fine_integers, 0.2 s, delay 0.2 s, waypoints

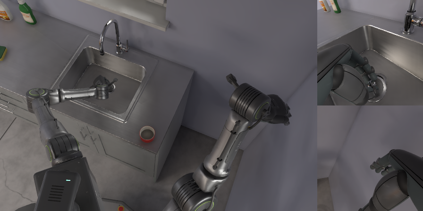R 700 24 1712, 0 0 -100, 100 0 0, 114, tips 18 -13 147, 25 124 148, 5 125 149, -15 125 145, -33 123 122. L 361 778 926, 39 13 -91, 34 -94 1, 13, tips 18 -37 147, 28 -67 148, 7 -68 150, -12 -52 66, -26 -50 60. Camera 237 -224 2580, 19 41 -89, 93 -37 3
70039,2410,171239,-22209,-22211,48,11420,1774,-1266,14698,2509,12408,14843,469,12464,14913,-1493,12508,14473,-3344,12295,12239,36080,77826,92604,-29625,-5170,-6485,1262,1849,-3707,14747,2759,-6678,14803,687,-6820,14977,-1194,-5154,6635,-2615,-4991,6033

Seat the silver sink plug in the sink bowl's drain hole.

70060,2392,171250,-22216,-22214,31,11420,1774,-1264,14699,2510,12407,14843,469,12464,14914,-1494,12507,14473,-3344,12294,12240,29783,80891,87324,-29360,-6116,-6261,0,1698,-4956,14396,2687,-6310,14685,664,-5876,14561,-1246,-5041,6665,-2534,-4916,6085
